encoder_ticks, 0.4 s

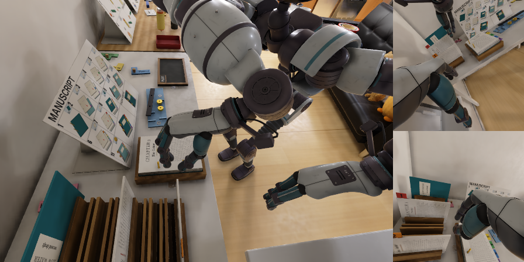R joints 148 -8 -98 88 -112 106 -41, 724 279 224, 34 9 -94, 69 -70 19, 15, tips 21 40 153, 29 75 155, 6 75 154. L joints 95 116 -56 132 107 -49 -5, 476 479 157, 0 0 -100, -92 39 0, 119, tips 22 14 152, 30 -130 154, 6 -130 154. Torso joints 285. Base. Camera 820 481 614, -37 -52 -77, -86 50 8
3727,1961,936,3044,769,3251,1585,15,21,40,153,29,75,155,6,75,154,3133,3373,1409,3549,3262,1494,1989,119,22,14,152,30,-130,154,6,-130,154,285,0,0,2048

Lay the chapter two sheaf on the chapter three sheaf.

3693,1861,938,2911,625,3220,1375,15,22,41,153,29,76,155,6,75,154,3134,3373,1409,3549,3264,1494,1988,119,22,14,152,30,-130,154,6,-130,154,284,0,0,2048
